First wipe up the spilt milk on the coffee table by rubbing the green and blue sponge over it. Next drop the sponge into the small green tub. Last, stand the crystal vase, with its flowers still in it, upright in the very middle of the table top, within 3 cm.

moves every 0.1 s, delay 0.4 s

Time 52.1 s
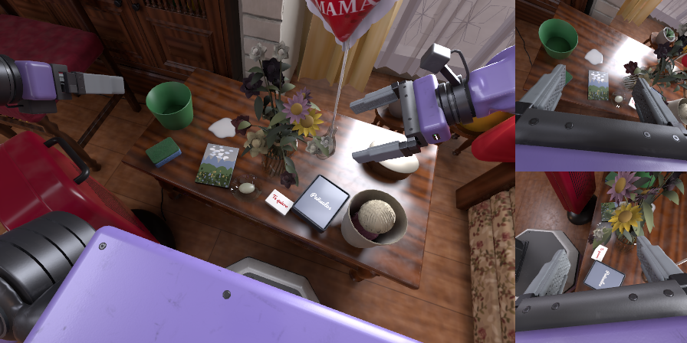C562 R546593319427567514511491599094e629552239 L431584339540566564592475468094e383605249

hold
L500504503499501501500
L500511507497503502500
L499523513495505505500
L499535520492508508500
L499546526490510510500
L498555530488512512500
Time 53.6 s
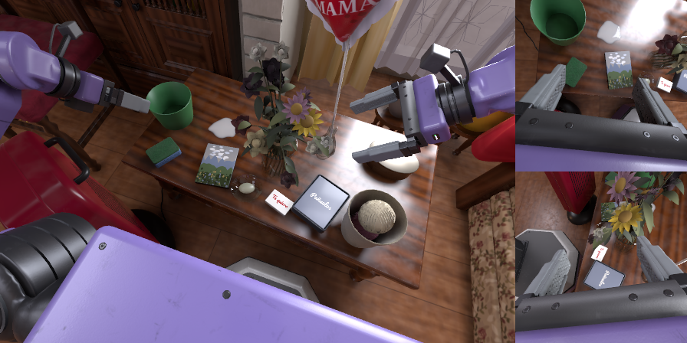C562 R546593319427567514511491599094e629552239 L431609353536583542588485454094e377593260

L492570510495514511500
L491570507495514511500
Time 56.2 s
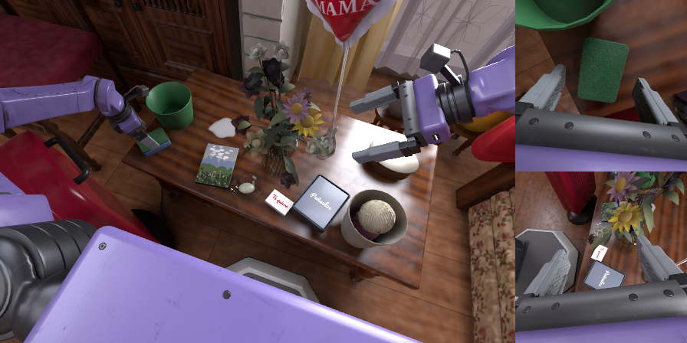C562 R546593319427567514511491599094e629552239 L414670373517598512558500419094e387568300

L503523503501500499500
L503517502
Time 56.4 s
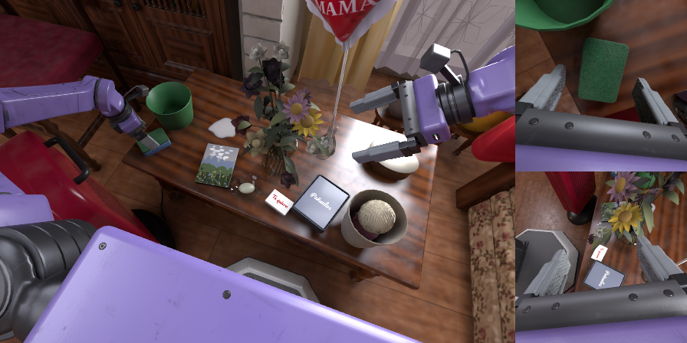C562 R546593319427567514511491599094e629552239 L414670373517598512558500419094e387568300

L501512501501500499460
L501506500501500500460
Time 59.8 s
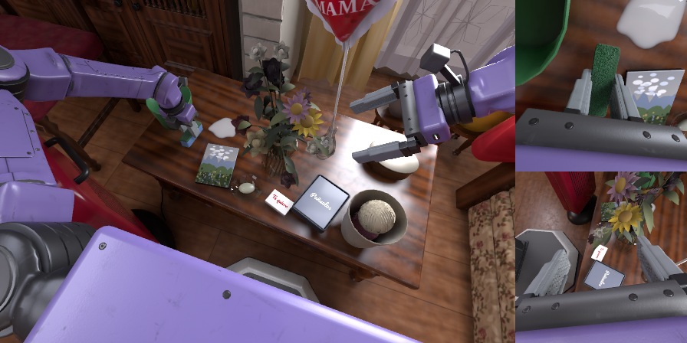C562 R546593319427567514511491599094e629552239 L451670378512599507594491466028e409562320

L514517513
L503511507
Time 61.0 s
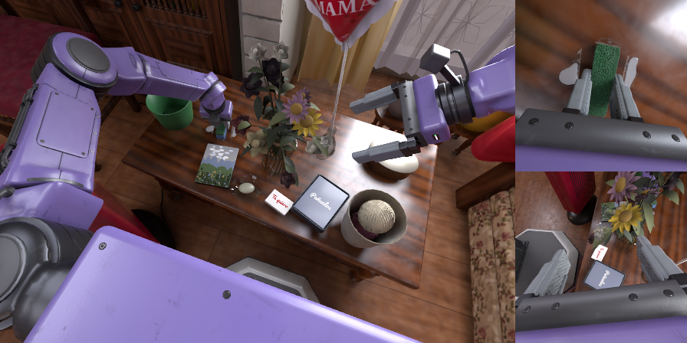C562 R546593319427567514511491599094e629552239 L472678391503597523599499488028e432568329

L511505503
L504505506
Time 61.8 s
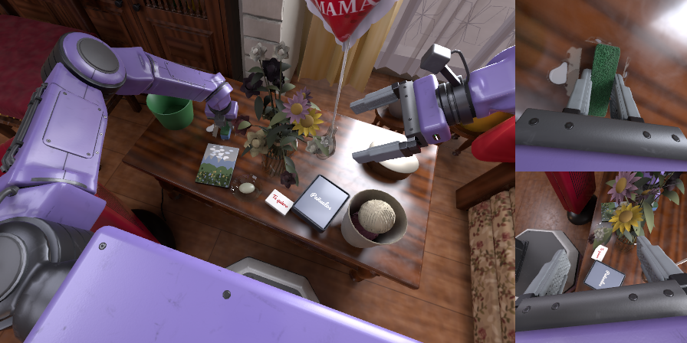C562 R546593319427567514511491599094e629552239 L476678392503597523599500488028e436569330

L488506492
L502506490
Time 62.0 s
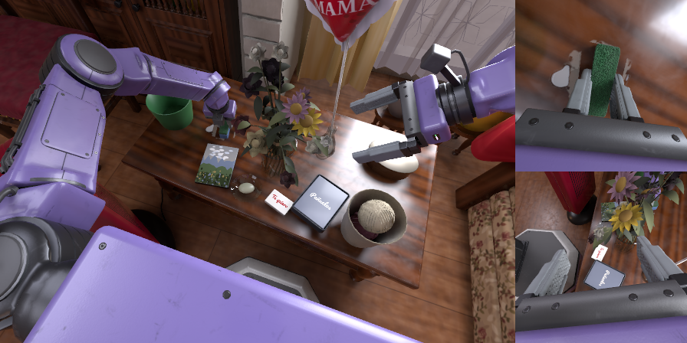C562 R546593319427567514511491599094e629552239 L474678392504597523599499487028e434569330

L515506489
L526506490e520499504
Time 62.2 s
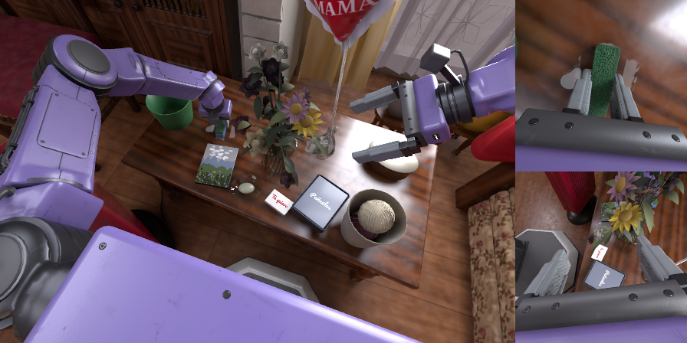C562 R546593319427567514511491599094e629552240 L471678393504597523599499488028e432569329

L533506493
L533506498
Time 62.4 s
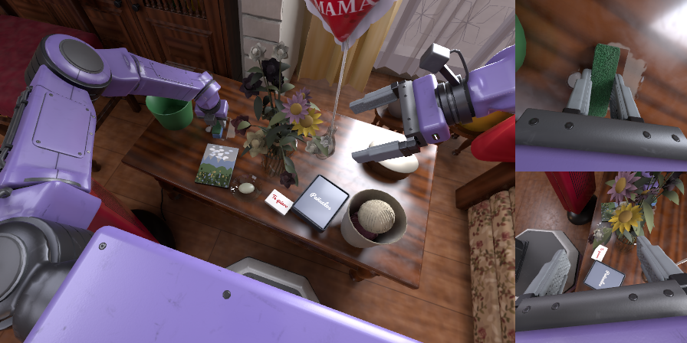C562 R546593319427567514510491599094e629552240 L469678392504597524599499488028e430569329

L529506503
L515506507
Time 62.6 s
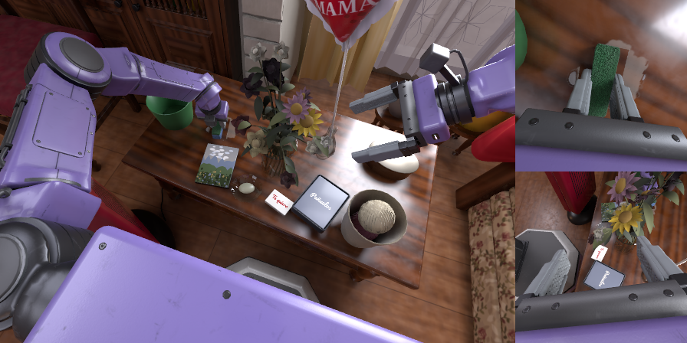C562 R546593319427567514510491599094e629552240 L469678391503597524599500488028e431568329

L499506510
L483506510
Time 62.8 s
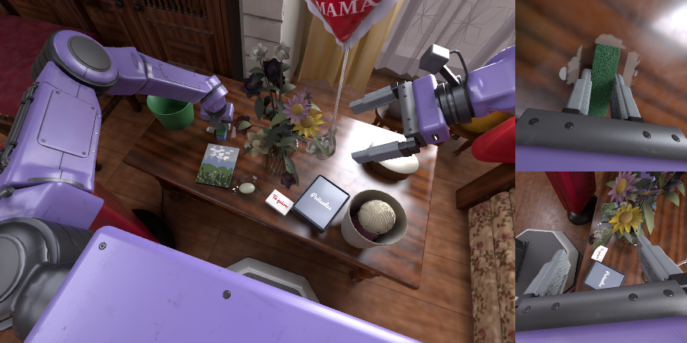C562 R546593319427567514510491599094e629552240 L473679390503597524599500488029e434568330

L471506511
L462506508
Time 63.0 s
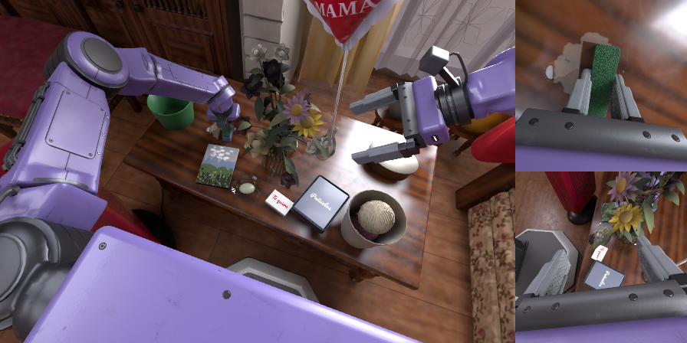C562 R546594319427567514511491599094e629552240 L477679390502597524599501488029e438569330

L458506504
L460506499
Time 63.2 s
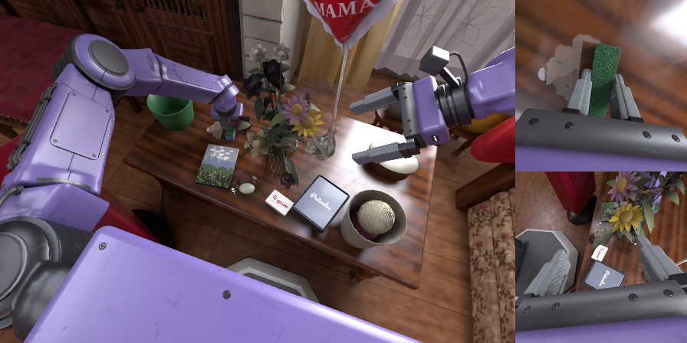C562 R547594319427567514511491599094e629552240 L480679391502597524599500488028e439570331

L465506496
L475506495
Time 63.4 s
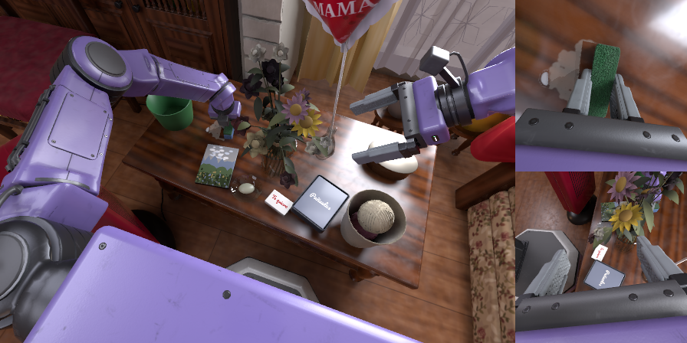C562 R546594319427567514511491599094e629552240 L477679393504597523599499487029e437571330

L484506496
hold
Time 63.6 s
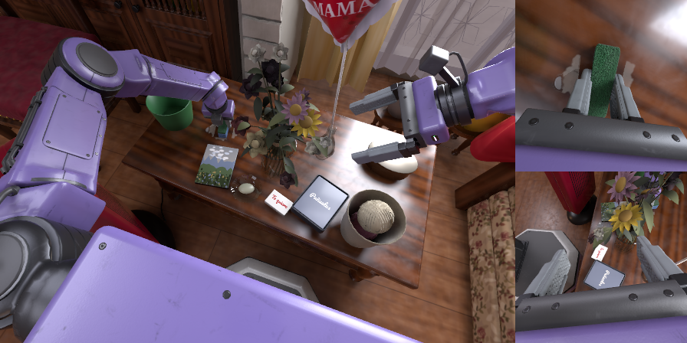C562 R546594319427567514511491599094e629552240 L473679394504597524599499487029e433571330

L495506498
hold
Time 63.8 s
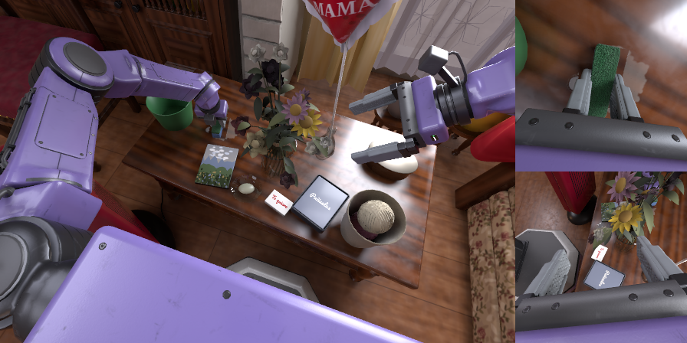C562 R546594319427567514510491599094e629552240 L467679393504597524599499488028e430570329

L496506499
hold
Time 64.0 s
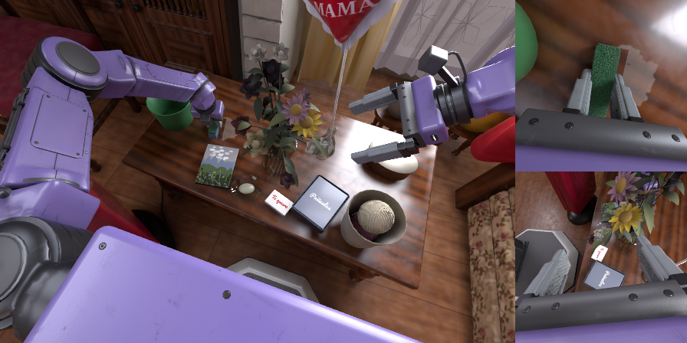C562 R546594319427567514510491599094e629552240 L465679393504597524599499488028e428570329

L495505499
L493499499500500501500
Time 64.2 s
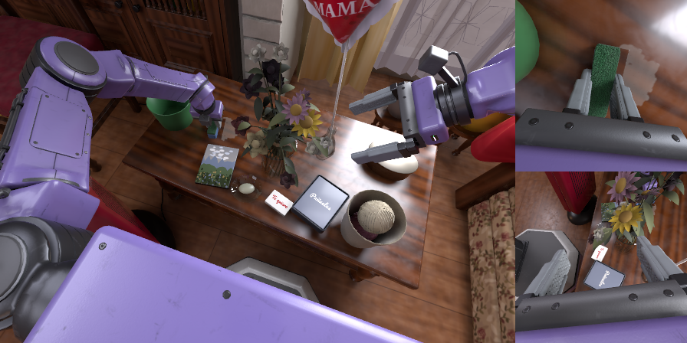C562 R546594319427567514510491599094e629552240 L464680393504597524599499488028e428569328

L490491499502499501500
L487476498505499501500
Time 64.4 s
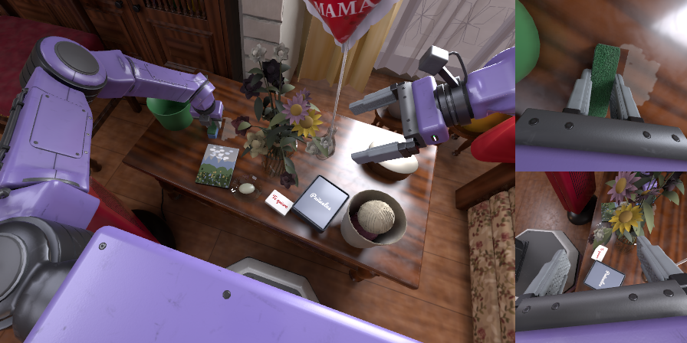C562 R546594319427567514511491599094e629552240 L464680393504597524599499488028e428569329

L486459499508498501500
L482447498510498500500
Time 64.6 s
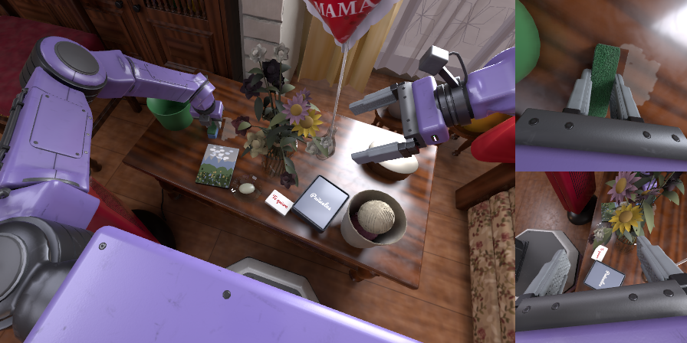C562 R546594319427567514511491599094e629552240 L464680393504597524599499488028e428569329

L476443499512496500500e471454480
L467444501513495499500e467457475
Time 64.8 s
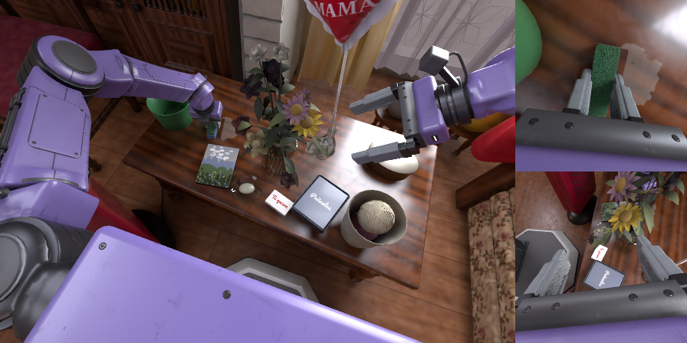C562 R546594319427567514511491599094e629552239 L463679392503597524599500488028e427569328

L459449505513494499500
L450459512514493500500
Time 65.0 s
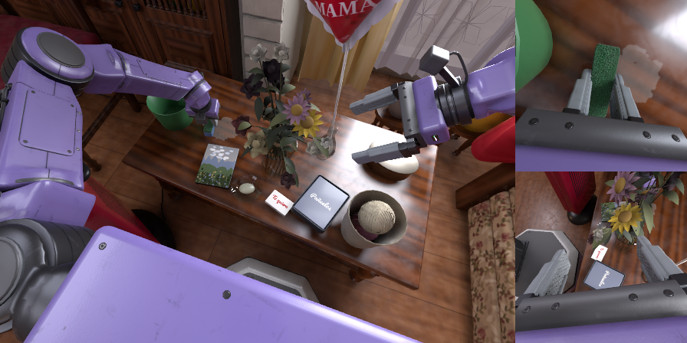C562 R546594319427567514511491599094e629552239 L461674392503596528599501488028e424564327

L445470519514492500500
L445483525513491500500
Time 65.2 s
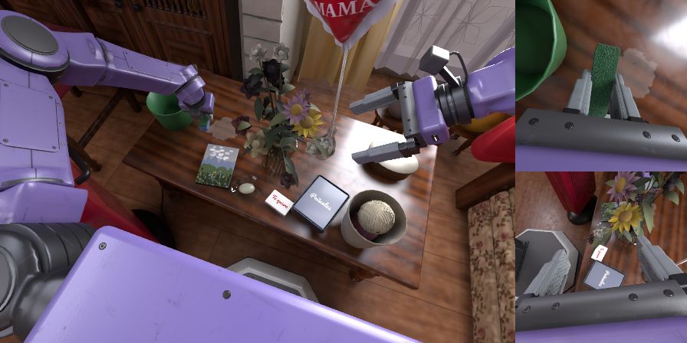C562 R546594319427567514511491599094e629552239 L458665392502594534599501490028e420557324

L450491527512491500500
L460496524510493500500
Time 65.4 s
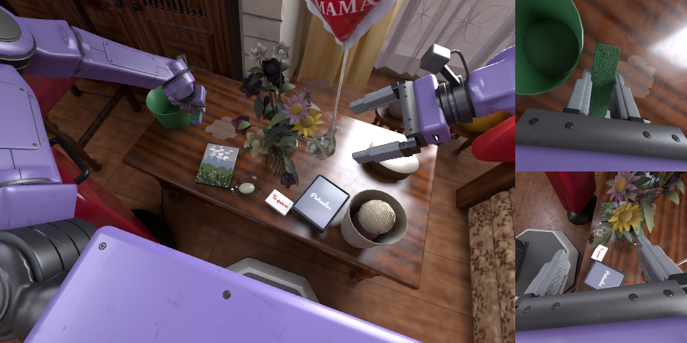C562 R546594319427567514511491599094e629552239 L454658392502592539600501492028e415550320

L471498518508495500500
L483499512505497500500
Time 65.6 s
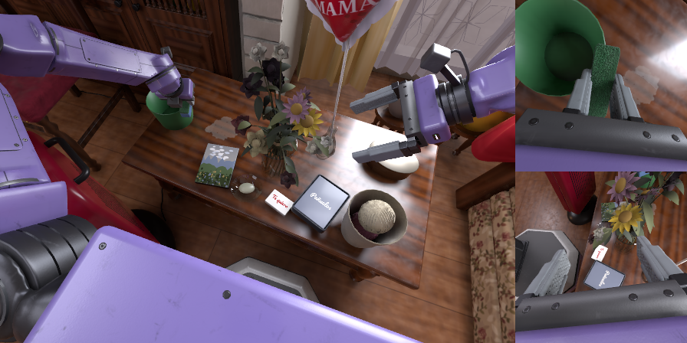C562 R546593319427567514511491599094e629552239 L447652394501589546600501496028e409547316

L492499506
hold
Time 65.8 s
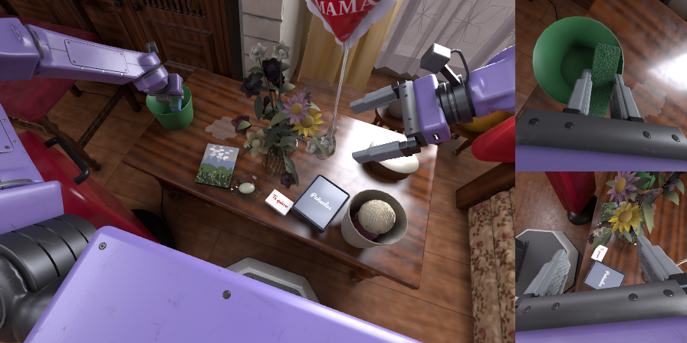C562 R546593319427567514511491599094e629552239 L436649399498585553600501502028e406548314

hold
hold
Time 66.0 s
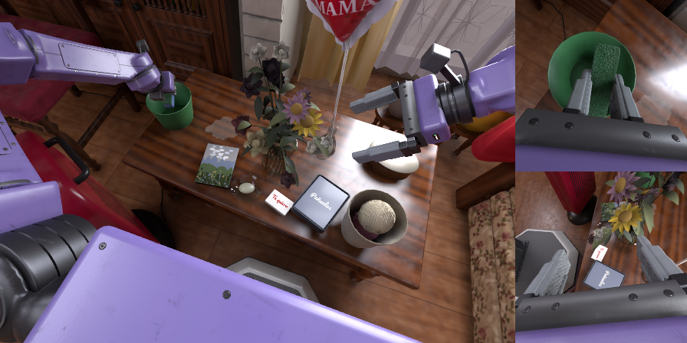C562 R546593319427567514511491599094e629552239 L431648402496582557600501505028e404550313

L500507500
L499515500
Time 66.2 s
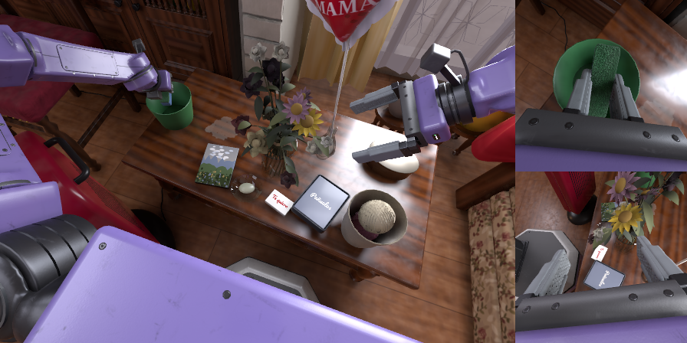C562 R546593319427567514511491599094e629552239 L429648404496581558600501506028e403550313

L499526500
L499532500500500500540
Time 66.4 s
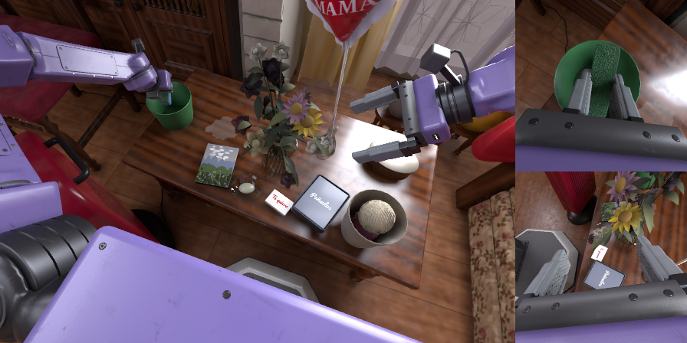C562 R546593319427567514511491599094e629552239 L429648404495581559600501507028e403550313

L499531500500500500540
L499526500500500500533
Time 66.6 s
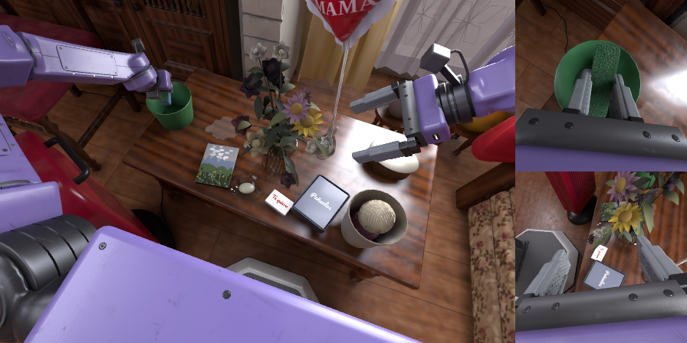C562 R546593319427567514511491599094e629552239 L429648404495581559600501507028e403551313

L499516500
hold
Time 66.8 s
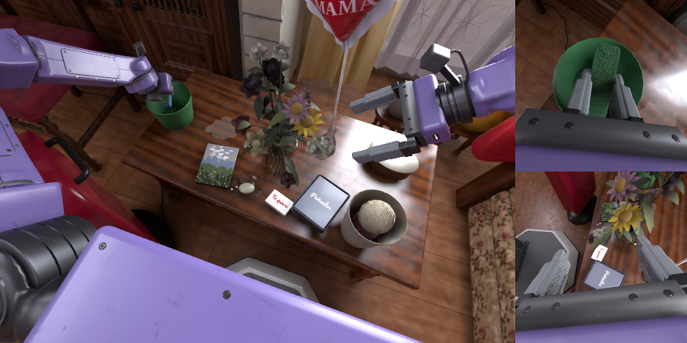C562 R546593319427567514511491599094e629552239 L428652404495581559600501507028e404552314

L500503499
hold
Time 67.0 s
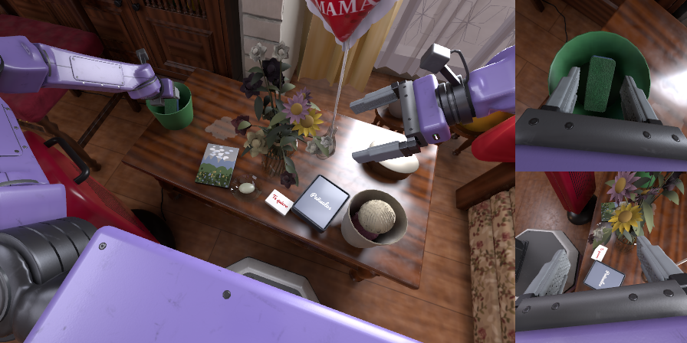C562 R546593319427567514511491599094e629552239 L428656404495581558600501507058e405556316

hold
L500500500
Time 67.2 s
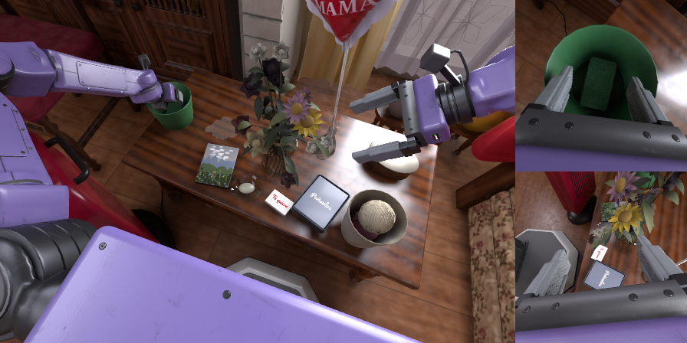C562 R546593319427567514511491599094e629552239 L428660404495581558600501507076e406558317

hold
hold
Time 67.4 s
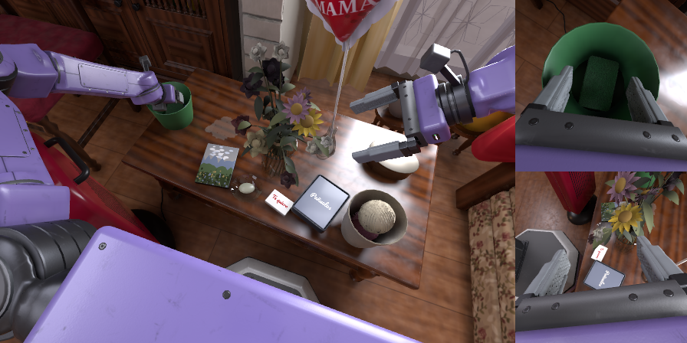C562 R546593319427567514511491599094e629552239 L428661404495581558600501507076e406558317

hold
L500491499500499502500
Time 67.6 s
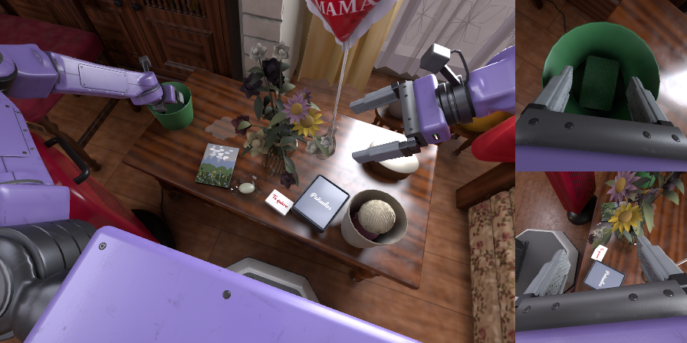C562 R546593319427567514511491599094e629552239 L428661404495581559600501507076e406558317

L501482497501499503500
L504469489502499505500
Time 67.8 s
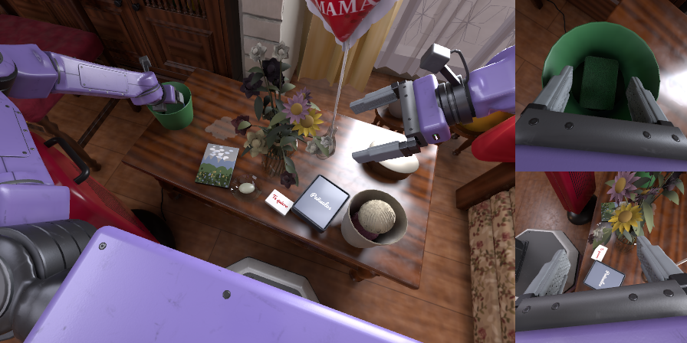C562 R546593319427567514511491599094e629552239 L428661404495581559600501507076e406558317

L509462478503498507500
L517464464505498508500
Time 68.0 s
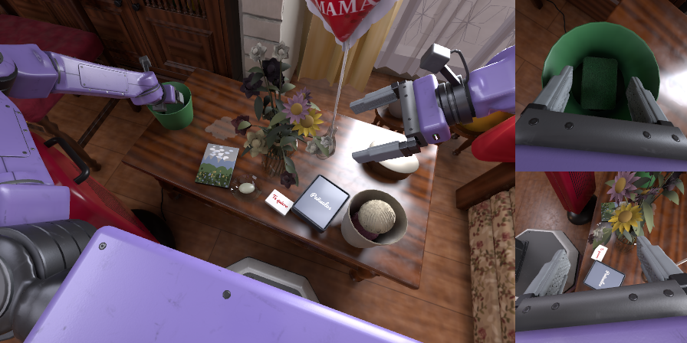C562 R546593319427567514511491599094e629552239 L428661404495581559600501507076e406558317

L524471452506498508518e489477483
L531484443507499507500
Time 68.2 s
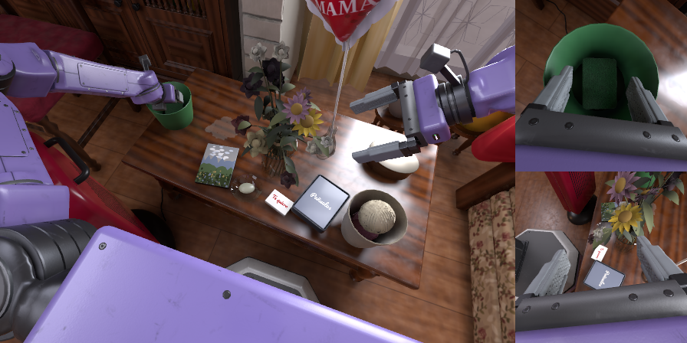C562 R546593319427567514511491599094e629552239 L428659404494581559600502507076e405557317

L535494440508500506500
L539502439509501504500
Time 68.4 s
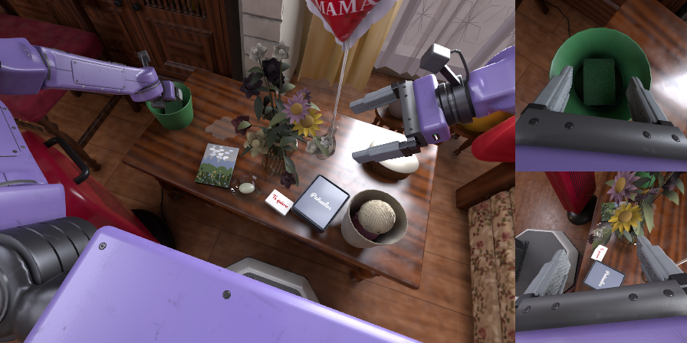C562 R546593319427567514511491599094e629552239 L429656402492580559600504508076e403554314

L542507441510502503500
L544511442511503502500
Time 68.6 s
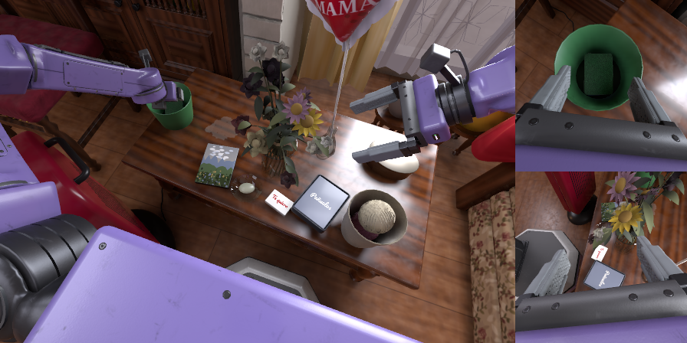C562 R546593319427567514511491599094e629552239 L432649395487578562599509509094e401550311

L546514444512505501500
L548516446513506499500
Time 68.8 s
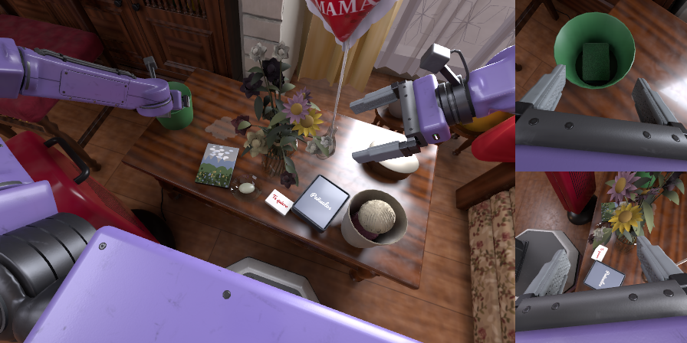C562 R546593319427567514511491599094e629552239 L437647386484575565599512510094e401548310

L550517448513507498500
L552518451514509496500
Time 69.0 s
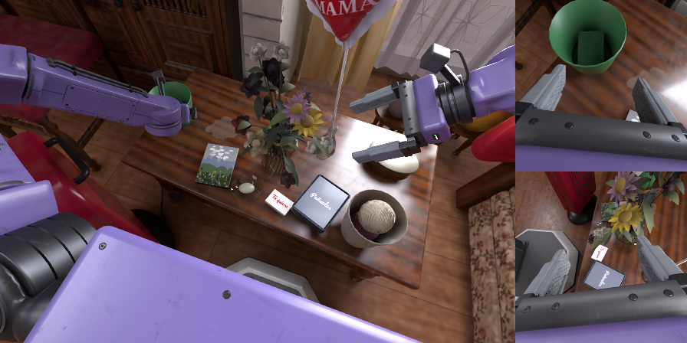C562 R546593319427567514511491599094e629552239 L443648377483571569599514510094e402548311

L554519453515510495500e581533533
L557519455515512494500
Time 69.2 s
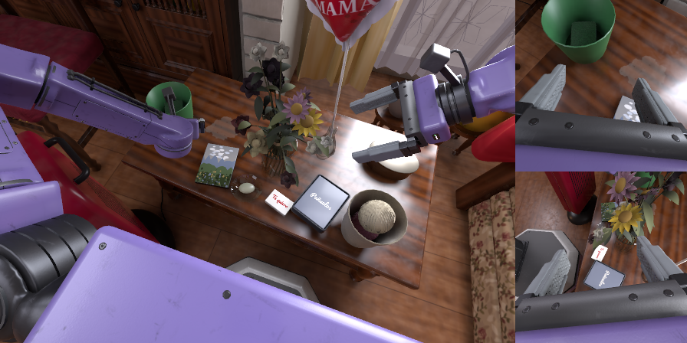C562 R546593319427567514511491599094e629552239 L450649368483566573598515509094e407549315

L560519456516513494500
L562519460516514493500
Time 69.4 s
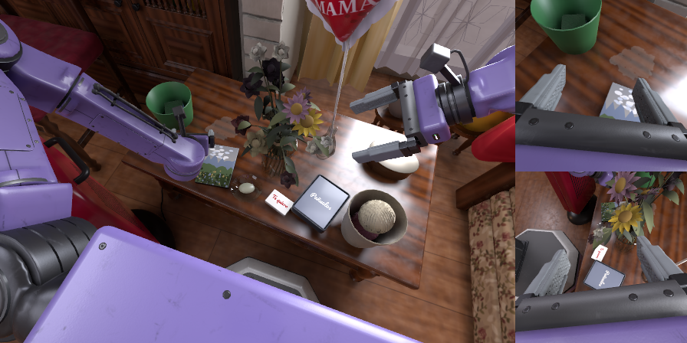C562 R546593319427567514511491599094e629552239 L457652360486561578599514507094e415551321

L564518463517516492500
L566517469517517492500
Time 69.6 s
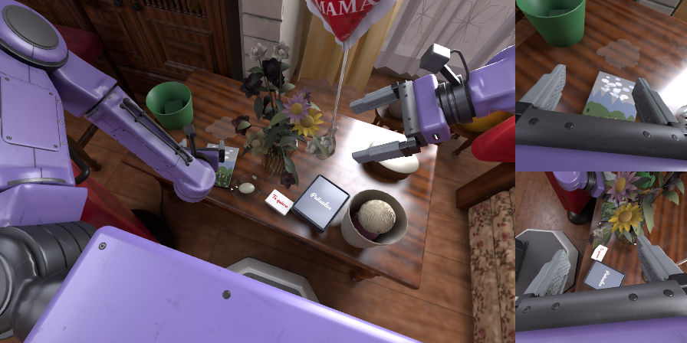C562 R546593319427567514511491599094e629552239 L465655353491555583599511503094e426556326

L566514476516518492500
L563511486515517493500e563529475
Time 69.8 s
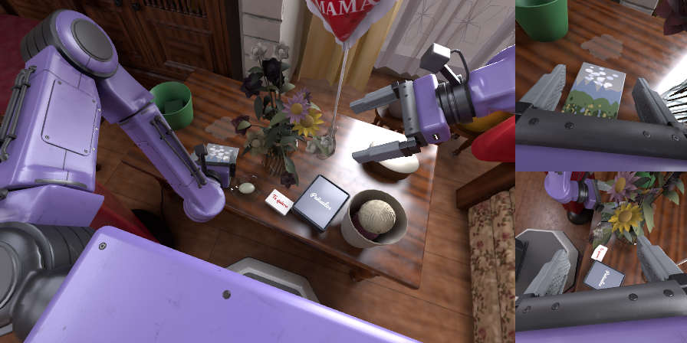C562 R546593319427567514511491599094e629552239 L472657348497549587600509498094e440562330

L557507495514516494500e548521477
L545503502511514495500e531514483
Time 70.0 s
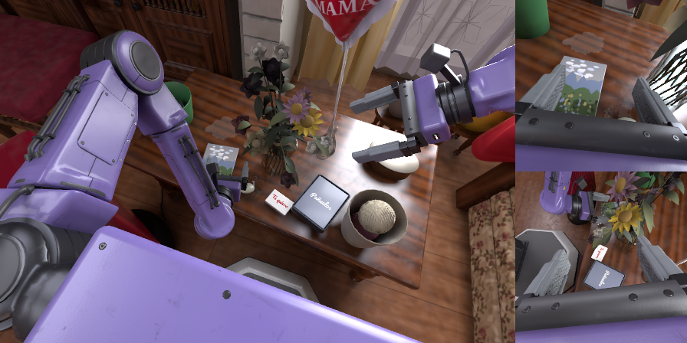C562 R546593319427567514511491599094e629552239 L484661340507539592599505490094e455569330

L532501505508511497500e519507489
L518499504505507498500e508503495
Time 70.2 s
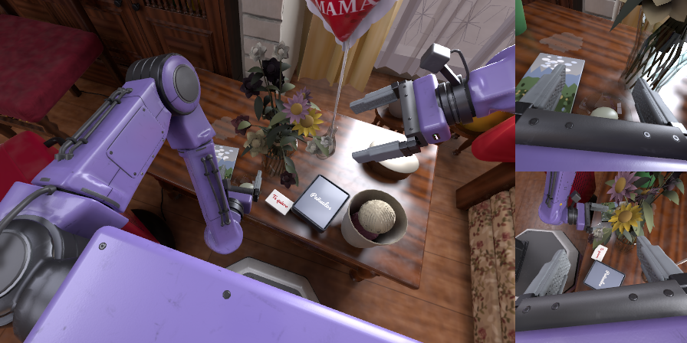C562 R546593319427567514511491599094e629552239 L494663336517530594598503481094e468576327

Le505501497
L503500501
